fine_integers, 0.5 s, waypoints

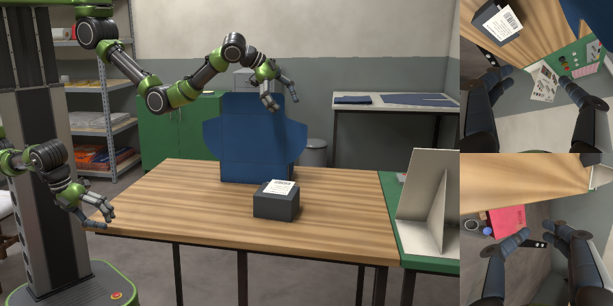R 584 -57 842, 61 50 -61, 53 32 79, 18, tips 0 -18 145, 12 17 147, -12 17 146. L 776 492 1123, 56 11 -82, 8 98 18, 73, tips 0 46 146, 12 -45 147, -12 -45 147. Base. Camera 1564 -476 1344, -70 65 -30, 68 73 -2
58404,-5691,84215,11849,22584,11509,1818,0,-1819,14536,1151,1731,14672,-1152,1687,14649,77582,49183,112297,1741,25436,2068,7333,0,4560,14596,1151,-4488,14669,-1152,-4478,14665,0,0,0

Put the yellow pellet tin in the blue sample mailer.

58397,-5663,84224,11853,22586,11521,1842,0,-1826,14533,1152,1717,14671,-1151,1676,14654,75271,46224,93730,6435,29669,684,7372,0,4587,14596,1151,-4525,14669,-1152,-4515,14665,3,0,-1
